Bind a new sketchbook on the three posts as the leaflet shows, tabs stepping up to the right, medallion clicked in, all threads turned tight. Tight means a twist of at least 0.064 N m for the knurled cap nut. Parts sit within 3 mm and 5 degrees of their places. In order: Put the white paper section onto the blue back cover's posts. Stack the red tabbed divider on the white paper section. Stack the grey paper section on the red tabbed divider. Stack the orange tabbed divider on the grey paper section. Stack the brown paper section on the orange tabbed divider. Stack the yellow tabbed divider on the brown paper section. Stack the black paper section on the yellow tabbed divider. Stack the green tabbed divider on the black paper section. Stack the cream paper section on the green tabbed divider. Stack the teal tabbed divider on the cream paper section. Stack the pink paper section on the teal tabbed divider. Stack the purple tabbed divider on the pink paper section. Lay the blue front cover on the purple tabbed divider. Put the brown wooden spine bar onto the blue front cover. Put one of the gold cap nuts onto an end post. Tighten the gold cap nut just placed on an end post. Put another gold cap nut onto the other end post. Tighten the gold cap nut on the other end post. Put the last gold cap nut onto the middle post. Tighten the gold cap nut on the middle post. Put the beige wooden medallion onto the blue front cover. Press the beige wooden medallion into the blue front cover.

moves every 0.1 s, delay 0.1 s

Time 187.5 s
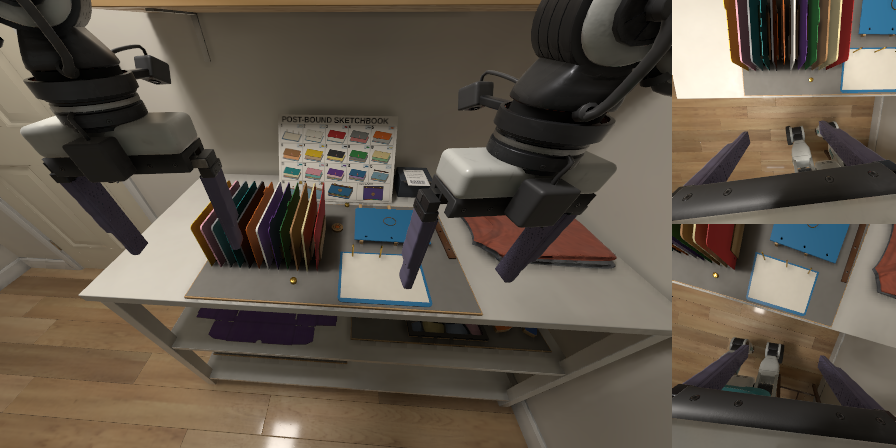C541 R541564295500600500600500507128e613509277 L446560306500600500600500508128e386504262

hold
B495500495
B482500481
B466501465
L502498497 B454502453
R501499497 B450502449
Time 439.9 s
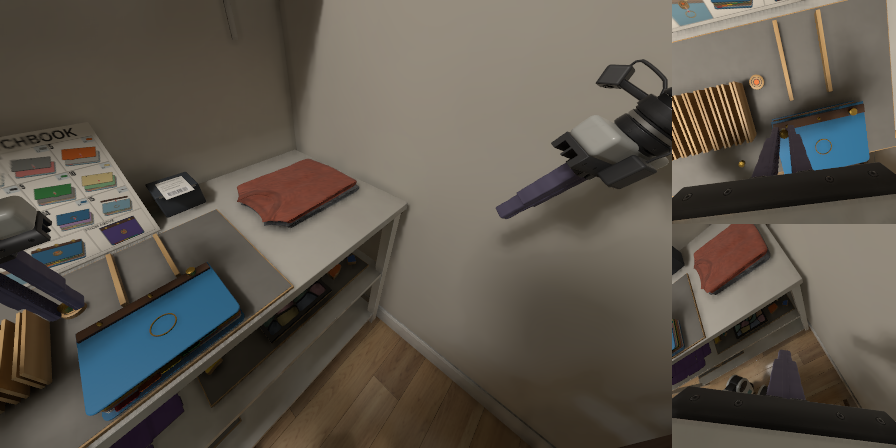C541 R578565332465589528594531517000e634531251 L398582293500600501572500569016e365547233

L502509500e499494497
L500509499e498496493
L500506500e499496496
hold
L500501500
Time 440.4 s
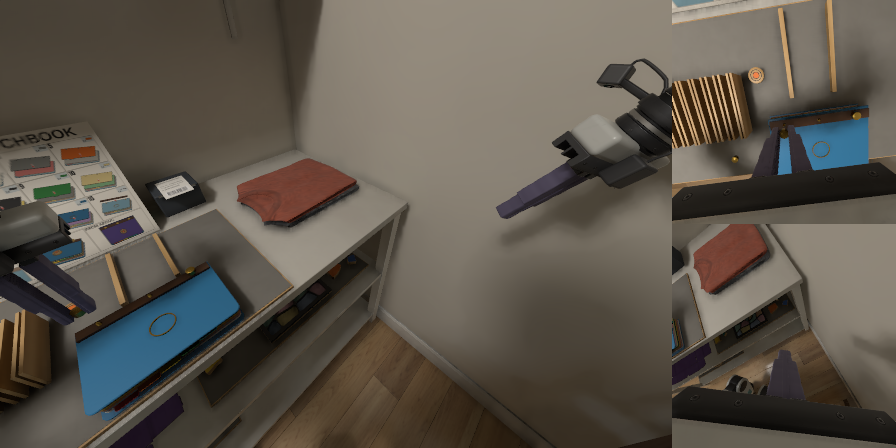C541 R578565332465589528594531517000e634531251 L398585293500600500570500571016e364544231

hold
hold
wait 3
L500511501
L500521501
L500520500
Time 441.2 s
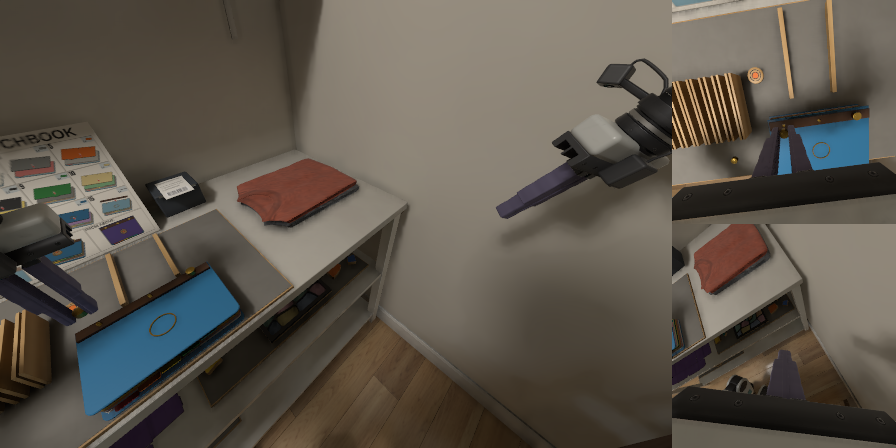C541 R577565332465589528594531517000e634531251 L398589293500600500570500571016e364545230

L500512500
L501507500
L500505500
L500504500
L500503500
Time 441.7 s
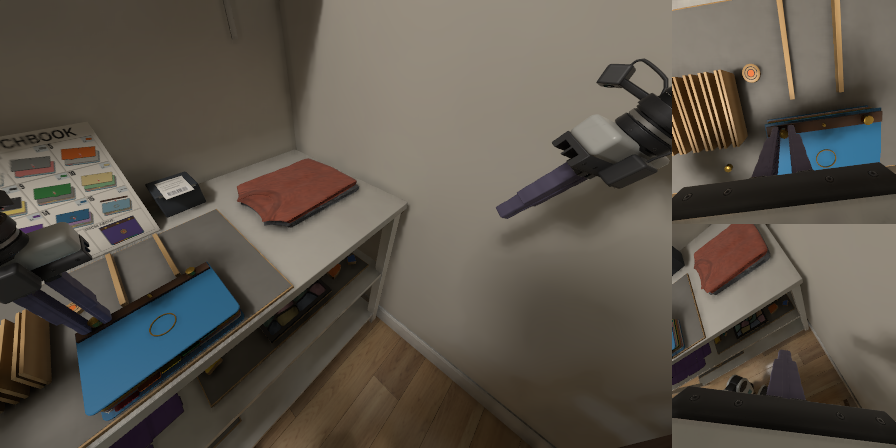C541 R578565332465589528594531517000e634531251 L399594293500600500570500571016e364545229

hold
hold
L500501500500521500500
L500501500500543500500
L500501500500551500500
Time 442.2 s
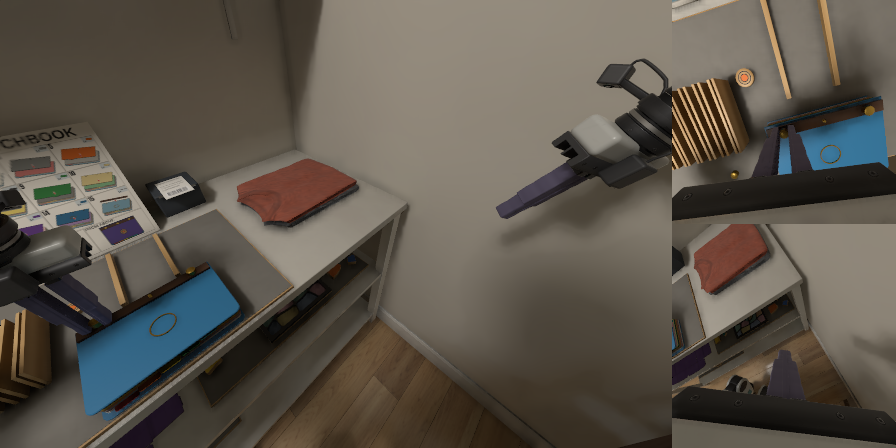C541 R577565332465589528594531517000e634531251 L398594293500600500589500546016e364545229

L500501500500551500500
L500501500500552500500
L499501500500552500500
L499501500500552500500
L499501500500552500500
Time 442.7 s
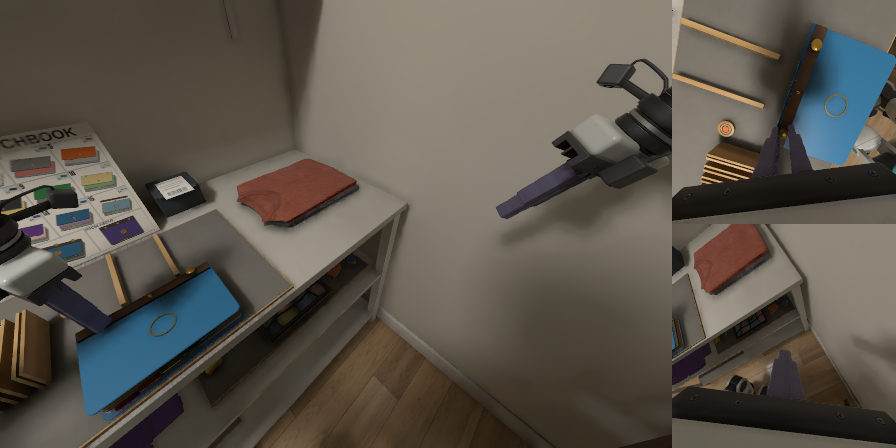C541 R577565332465589528594531517000e634531251 L398594293500600500588500453016e364545229

L499501500500551500500
L499501500500551500500
L499501501500551500500
L499501501500551500500
L499501501501551500500
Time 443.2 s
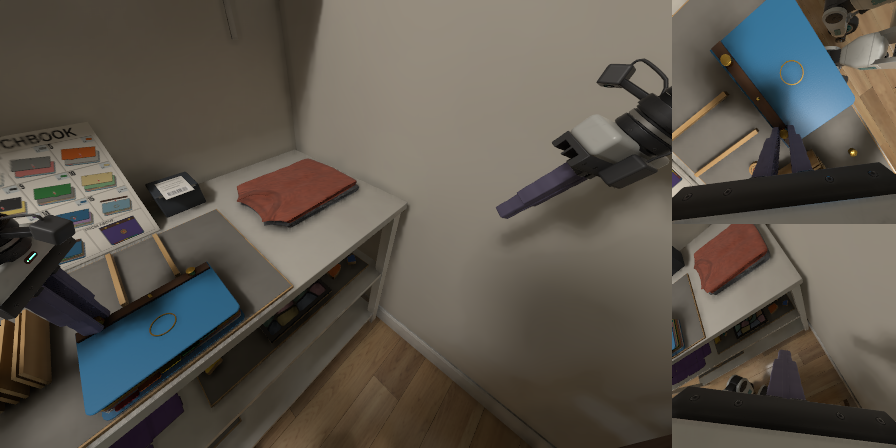C541 R577565332465589528594531517000e634531251 L398595293500600499511499401016e364546229

L499501501501551500500e500496499
L499501501500552500500
L499501501500552500500
L499501501501551500500
L499501501501551500500
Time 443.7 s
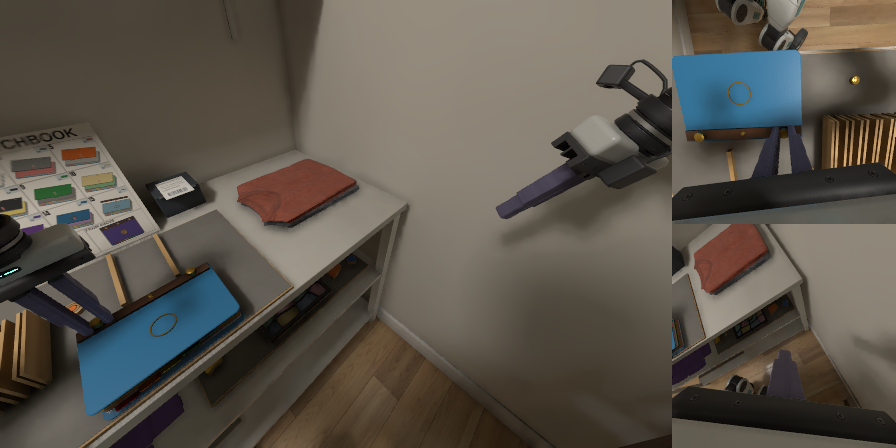C541 R577565332465589528594531517000e634531251 L398595293500600500424500436016e364545229

L499501501500551500500
L500501501500551500500
L500501501501551500500
L500501501501548500500
L500501501500530500500
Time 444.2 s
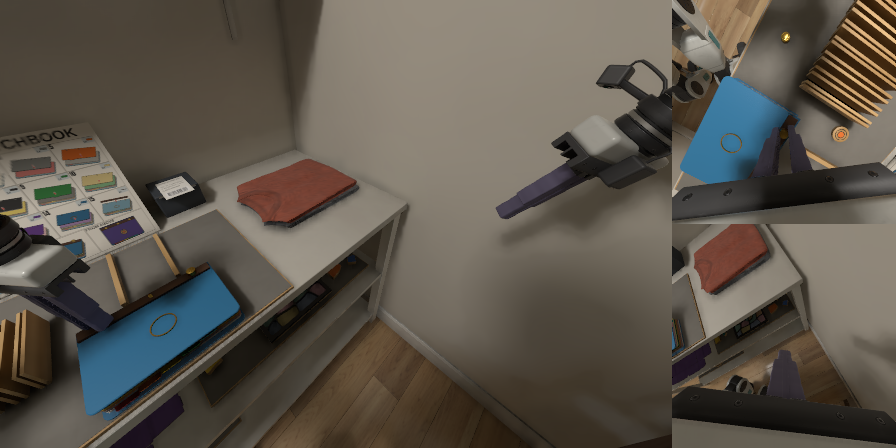C541 R577565332465589528594531517000e634531251 L398595293500600500403500525016e364545229

hold
hold
hold
L500501501500500500512
hold
hold
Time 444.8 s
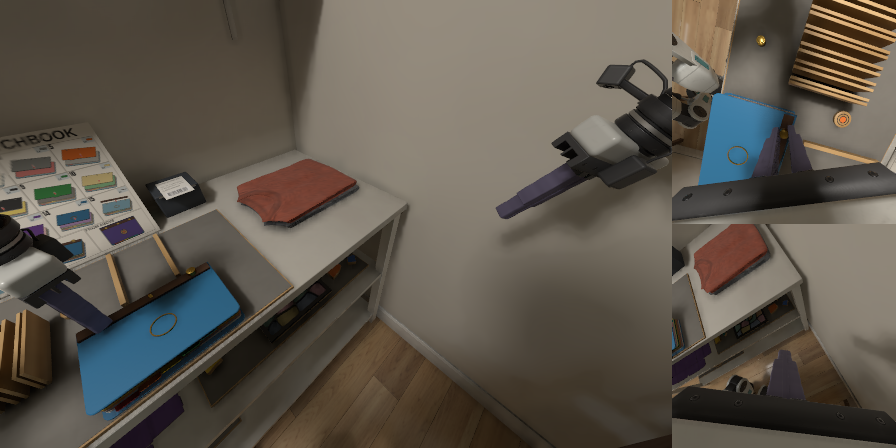C541 R577565332465589528594531517000e634531251 L398595293500600500406500534016e364546229

hold
hold
hold
L500500500500487500500
L500499499500465500500
